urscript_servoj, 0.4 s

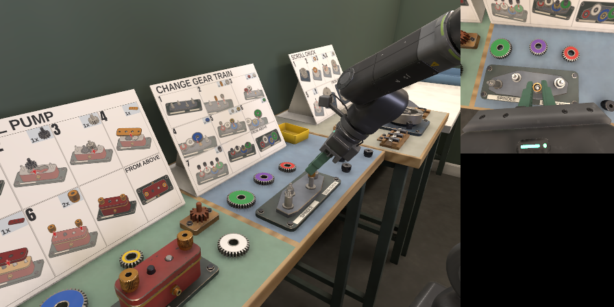R joints 14 12 109 34 34 121, 459 -85 79, 53 19 -83, 34 -94 0, 17. Torso joints 377. Camera 57 524 442, 69 -59 -42, -65 -76 -1
servoj([0.2478, 0.2155, 1.9105, 0.5989, 0.5881, 2.1085])
rq_move(217)
set_torso([0.377])

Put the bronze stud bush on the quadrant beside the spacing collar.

servoj([0.2597, 0.2673, 1.9305, 0.6732, 0.5363, 2.0133])
rq_move(255)
